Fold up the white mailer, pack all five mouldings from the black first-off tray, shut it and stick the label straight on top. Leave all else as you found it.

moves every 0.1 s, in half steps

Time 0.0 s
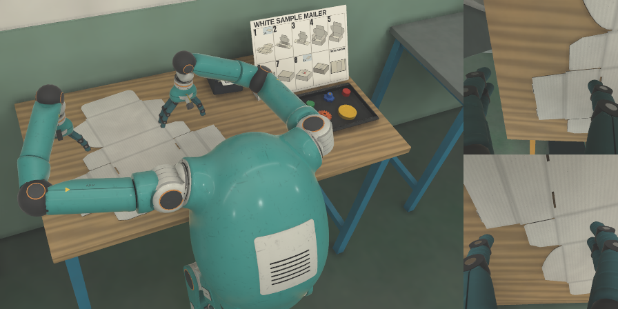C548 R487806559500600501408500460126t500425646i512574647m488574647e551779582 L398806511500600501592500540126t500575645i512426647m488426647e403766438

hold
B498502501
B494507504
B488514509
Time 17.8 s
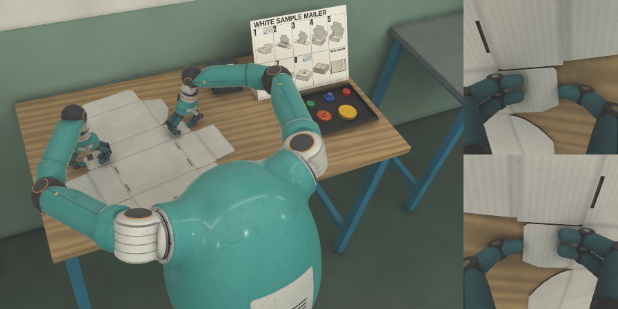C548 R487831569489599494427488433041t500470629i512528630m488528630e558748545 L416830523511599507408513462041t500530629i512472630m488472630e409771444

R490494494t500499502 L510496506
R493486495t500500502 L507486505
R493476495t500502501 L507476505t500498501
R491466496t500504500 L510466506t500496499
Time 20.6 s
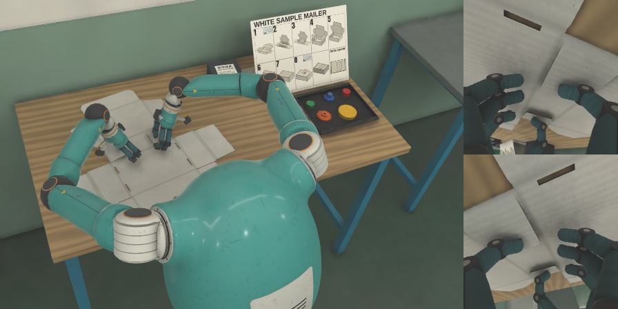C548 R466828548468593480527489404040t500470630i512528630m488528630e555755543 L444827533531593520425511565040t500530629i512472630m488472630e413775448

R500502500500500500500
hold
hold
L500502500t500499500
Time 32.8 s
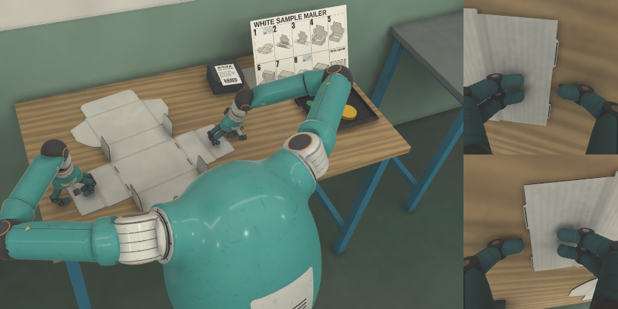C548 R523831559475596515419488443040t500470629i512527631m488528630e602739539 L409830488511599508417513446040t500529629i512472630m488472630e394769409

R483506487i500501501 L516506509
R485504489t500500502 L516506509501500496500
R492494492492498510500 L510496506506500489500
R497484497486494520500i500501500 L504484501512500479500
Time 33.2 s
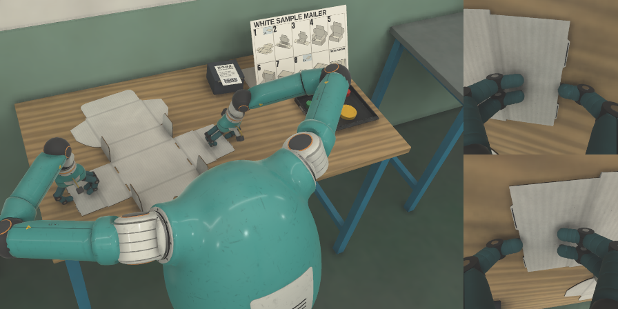C548 R520830558473595513420485443042t500468631i512528631m488528630e601739540 L412829489514599509417516446042t500531631i512472630m488472630e394769409

R500476498481492527500 L502476500518500471500
R500468498482492531500t500503499i500500499 L500470500522500469500
R500466498484492528500t500505498 L500468502520500471500t500496498
R495470497485492526500t500506498 L503470503517500474500
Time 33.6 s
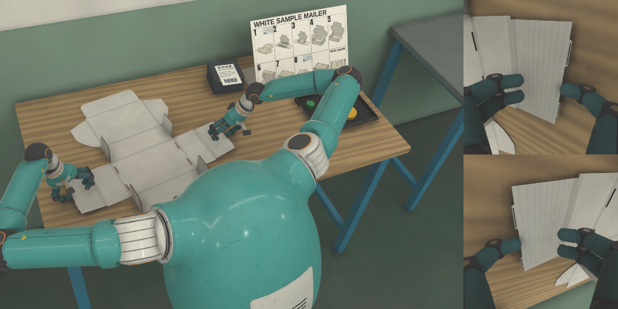C548 R520824557454589499428462441044t500467632i512528631m488528630e609737536 L412823489534592522423540450044t500533633i512472630m488472630e394769401

R491476496486494521500t500506498 L508474507514500479500t500494497
R488480492487494517500t500507498 L512482508510500481500t500494497
R486482491491494514500t500507498 L514482509509500486500t500493497
R485484489494496510500t500507498 L517482511506500489500
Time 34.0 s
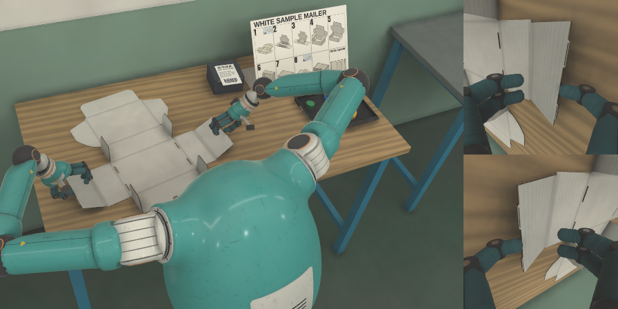C548 R519818557443582490436449442041t500470629i512528631m488528630e613737534 L413818490545584529429553454042t500531629i512472630m488472630e394769398

R483484487495498507500 L519484510505500493500t500494499
R482486485495498505500 L519486510505502493500
R484490485495498505500 L519488510
R484492485495496503500 L519490512503500495500t500498502
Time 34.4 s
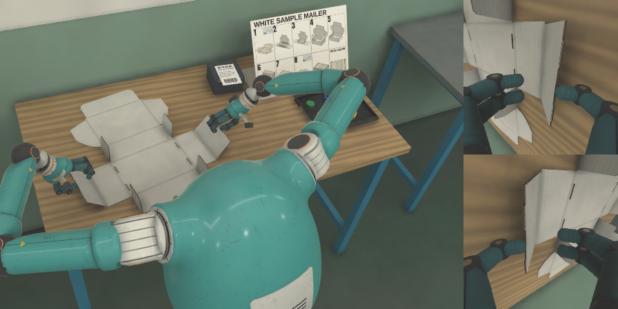C548 R516814555440579488439445443037t500474627i512528631m488528630e613737533 L415814491548582531431557456037t500526627i512472630m488472630e394769398

R484492485495498503500t500500502 L519490512503500495500t500500502
R483492487497498503500 L519494510503500493500t500501503
R488498490t500498503 L514498507t500502503
R495504495t500497503 L507504503t500503504
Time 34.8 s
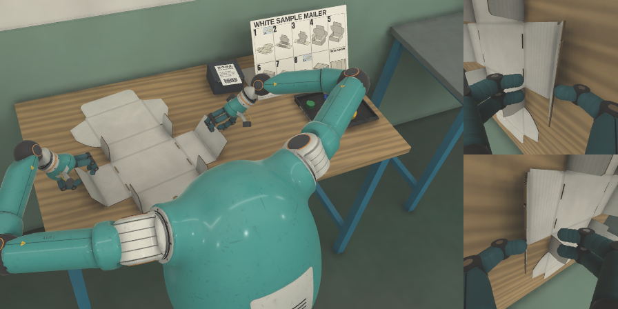C548 R514812553439578486441443443036t500475628i512528631m488528630e613737534 L418811493550580533433560456036t500525627i512472630m488472630e394769399

R507512503500500498500t500496503 L495514495497502503500t500504504
R516522509503502495500t500496503 L485524489495502505500t500505504
R521530512503502493500t500496503 L480530486495500507500t500505504
R519530512503502493500 L480532486495500505500t500505504
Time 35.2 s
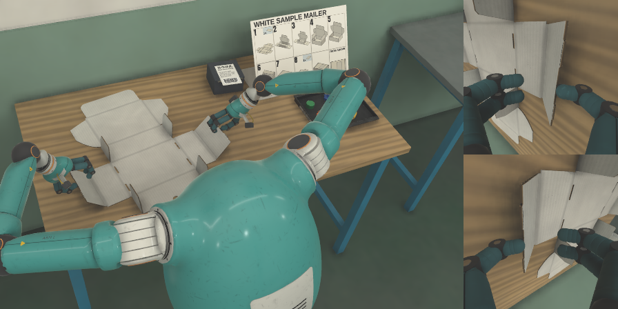C548 R518815555441580488438446443039t500471629i512528631m488528630e613737533 L414815491547583531431556455039t500528629i512472630m488472630e394769398

R512522508t500498503 L490522492497500503500
Rt500499502
Rt500500501
Rt500501500 Lt500499499
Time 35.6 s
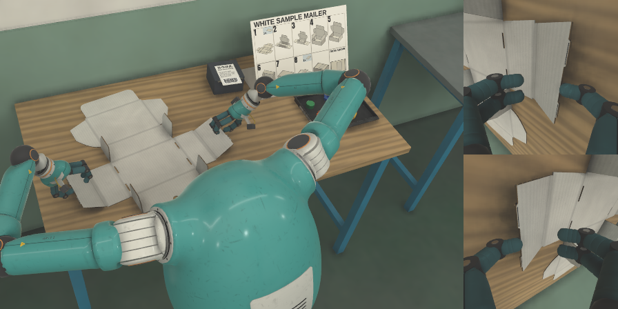C548 R519818557442581489437447443042t500468632i512528631m488528630e613738533 L413817490546584530430555454043t500532632i512472630m488472630e394769398

R500504498500500498500 L502502500t500504501i500493504m500493504
R507506505502500498500t500502499 L495500495t500510508i500485515m500485515
R515510511503500495500t500502499 L488494492498502500500t500523513i500480515m500480515
R517518513505502493500t500502498 L496478499494500510500t500526511i500479510m500479510
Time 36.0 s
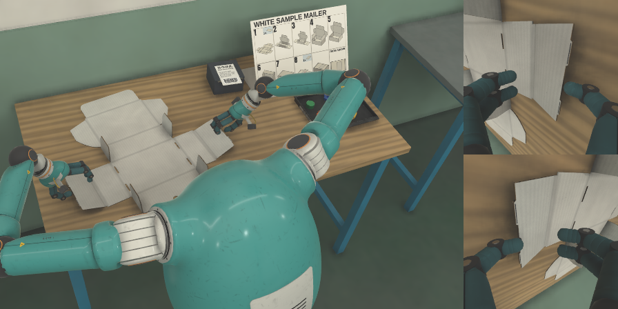C548 R521819558444582490436449442041t500470631i512528631m488528630e614738533 L412817489546584529430554454068t500543640i512458643m488458643e394768397

R515524511506504490500 L512464510491504516500t500524506i500482504m500482504
R508528507506504489500e489496507 L533468521496526519500i500485501m500485501
R500528502506504489500e484498510 L546476531500548520500i500489500m500489500
R498518500e489500507 L551480536502556520500
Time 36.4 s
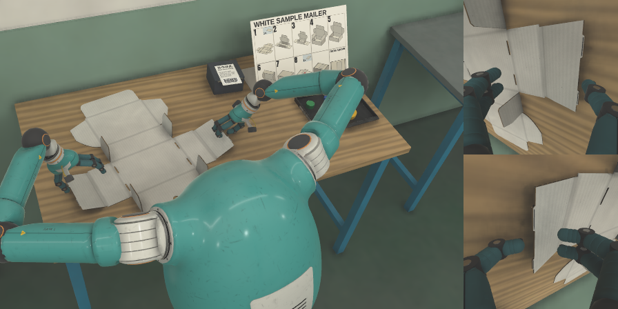C548 R523824559450586495431457442039t500471629i512528631m488528630e611737535 L418810493538590520415542468112t500567646i512438647m488438647e393765407

L553480535504558520500t500501500
R502500500502500500500 L555480535504560520500t500500499
L553484535504558520500i500499500m500499500
L553496535504558520500
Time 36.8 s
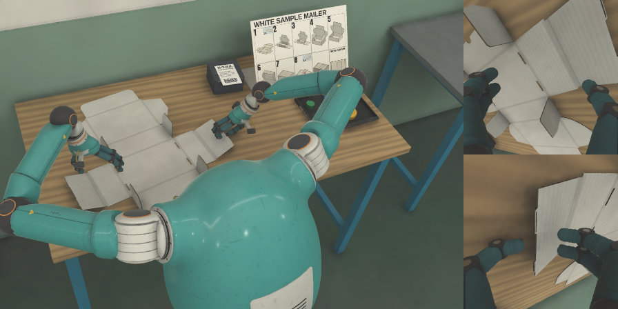C548 R523825559451587496431458441039t500471629i512528631m488528630e611737535 L429806500529595507405529509114t500566645i512435647m488435647e396763424

L555508535504558520500
L557514535504558520500
L557514535504560520500t500500501
L555514535504558520500
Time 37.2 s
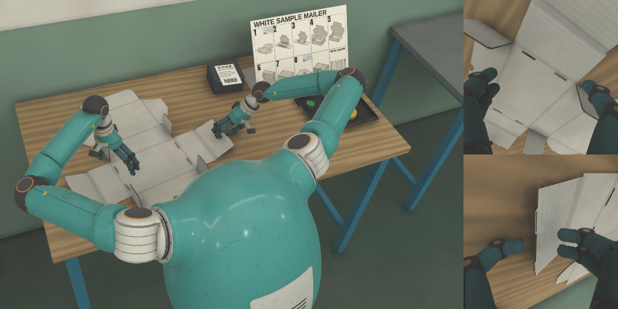C548 R523825559451587496431458441039t500471629i512528631m488528630e611737535 L441809508516599500416514552115t500567645i512434647m488434647e403763440

L554516533504556520500
L552520531506554517500
L545528529505548515500
L528554516502530510500
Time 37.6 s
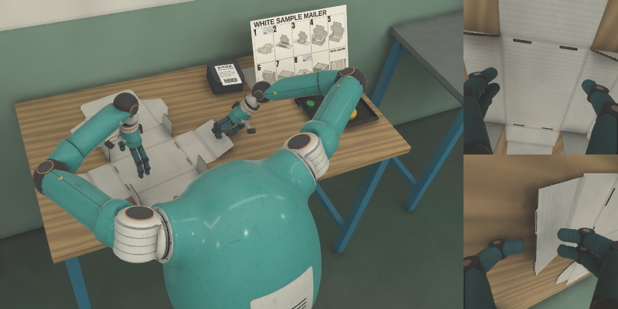C548 R523825559451587496431458441039t500471629i512528631m488528630e611737535 L452813515502600499442502581115t500567646i512434647m488434647e411762452

L509576504501510504500
L500556498
hold
hold
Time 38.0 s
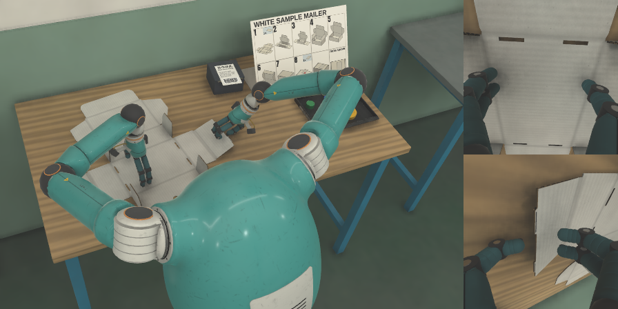C548 R523825559451587496431458441039t500471629i512528631m488528630e611737535 L453824515500600500446500584115t500567646i512434647m488434647e413767452

hold
hold
hold
R493512495506502490500 L500512500
R483520489510504481500 L500522500
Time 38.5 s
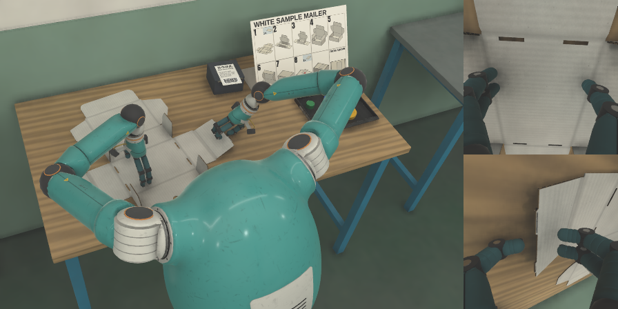C548 R523826559453588498429461441039t500471629i512528631m488528630e610737535 L453824515500600500445500584115t500567646i512434647m488434647e413767452

R477514487507504486500 L500522500
R475502487502502498500 L500514500
R476494485494498510500 L500514498
R476484485489494517500
